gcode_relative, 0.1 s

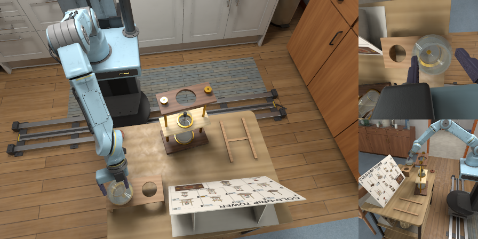R 750 121 875, 50 8 -86, 17 -99 0, 68. Base. Camera 1002 275 1742, -49 8 -87, 15 99 0

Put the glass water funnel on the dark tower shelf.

G91 G1 X0.0 Y0.0 Z0.0 A0.0 B0.0 C0.0 S46.5
